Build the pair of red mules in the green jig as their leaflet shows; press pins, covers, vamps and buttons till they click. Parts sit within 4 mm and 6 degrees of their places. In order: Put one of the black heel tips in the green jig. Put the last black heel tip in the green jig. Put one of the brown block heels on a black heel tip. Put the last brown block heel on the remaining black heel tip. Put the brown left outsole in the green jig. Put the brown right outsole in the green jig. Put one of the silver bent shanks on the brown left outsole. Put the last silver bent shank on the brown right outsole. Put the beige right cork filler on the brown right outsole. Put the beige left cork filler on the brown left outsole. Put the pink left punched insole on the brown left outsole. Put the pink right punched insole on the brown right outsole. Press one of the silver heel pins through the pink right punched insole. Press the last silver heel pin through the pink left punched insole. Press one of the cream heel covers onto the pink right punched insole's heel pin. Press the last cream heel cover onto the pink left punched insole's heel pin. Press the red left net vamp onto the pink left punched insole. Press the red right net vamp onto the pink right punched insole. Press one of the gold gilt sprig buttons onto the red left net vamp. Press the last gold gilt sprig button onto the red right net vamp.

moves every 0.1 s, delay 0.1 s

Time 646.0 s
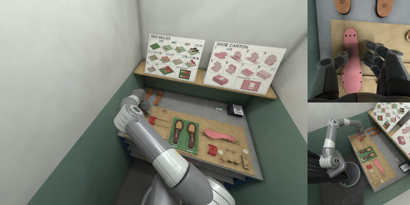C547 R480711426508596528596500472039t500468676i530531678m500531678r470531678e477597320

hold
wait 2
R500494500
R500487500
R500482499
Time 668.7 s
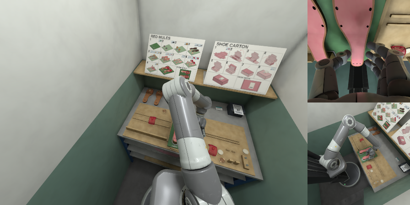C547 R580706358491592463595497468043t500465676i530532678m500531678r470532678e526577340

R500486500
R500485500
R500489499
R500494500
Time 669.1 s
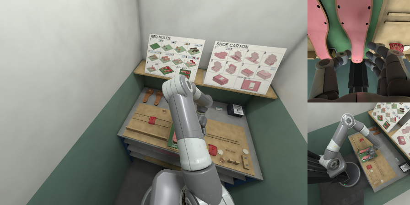C547 R580700358491593463595497468042t500466676i530532678m500531678r470532678e525573338

R500498500
hold
hold
Rt500497501i500505501m500503501r500505502
Rt500483505i500520503m500517504r500523504
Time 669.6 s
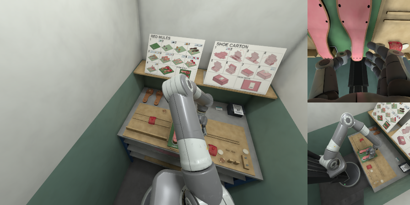C547 R580699358491592463595497468043t500465676i530533678m500532678r470533678e525572338

Rt500462506i500552501m500538505r500556500
Rt500450500i500580482m500549500r500570488
Rt500461496i500560482m500541495r500557481
Rt500478495i500531484m500523495r500538479
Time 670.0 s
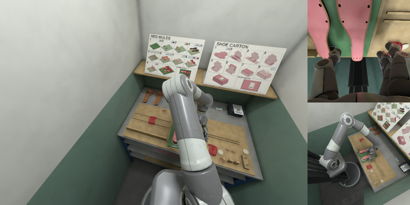C547 R580699358491592463595497468138t500420680i530608669m500581681r470603672e525572338

Rt500487496i500515488r500519487
Ri500511491r500511491
Ri500508494
R500495500t500506499m500492500
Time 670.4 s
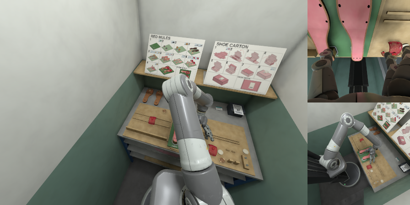C547 R580699358491592463595497468152t500408676i530624657m500591678r470624658e525572338

R501487500t500511500m500488500r500501499
R509481496501497500500t500510499m500489499
R522480489503492499500t500509499m500490499
R534486484505487499500t500508499m500489499
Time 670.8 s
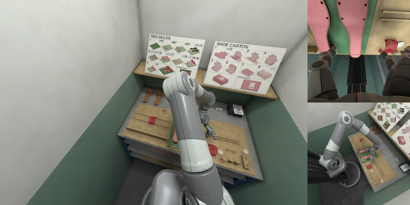C547 R583693357492593464596497472135t500419676i530625657m500577678r470624657e526569336

R542496480505485500500t500507500m500488500
R545504479505484500500t500506500m500487500
R546506479506484499500t500507500m500487501
R546505478507484499500t500508499m500487500
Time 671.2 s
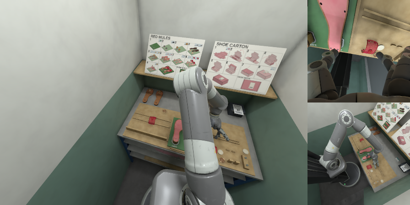C547 R601692348500596471600498495111t500427676i530625657m500562678r470624657e534562333

R546505478506483500500t500508500m500488500
R546506478506483501500t500509500m500488497e539492493
R546506479506484501500t500509500m500488491
R546505478506484501500t500510500m500487484
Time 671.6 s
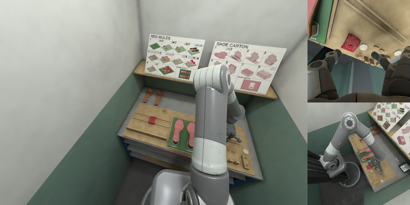C547 R625696338505598482597499524082t500438676i530625657m500543674r470624657e556557329

R546505478506484502500t500510500m500489486
R546506478506484503500t500510500m500490492
R547506479506484503500t500510496m500490497
R547505479506484503500t500512490m500490499
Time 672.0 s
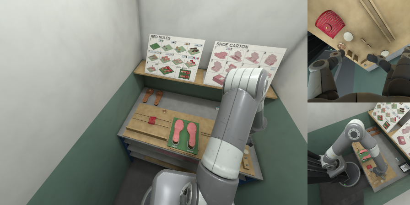C547 R646698328504600492588500547056t500450675i530625657m500529661r470624657e579555320

R545506479505484503500t500511485m500494499
R540509481505486503500t500513486m500495500
R531514485504489502500t500510491m500496500
R520515490502493501500t500508496
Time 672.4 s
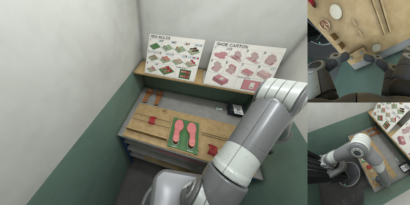C547 R663703320500600499576500565032t500466659i530625657m500522660r470624657e599559311

R509514496501497500500t500506499m500498500
R503510499t500505500
Rt500507501
hold
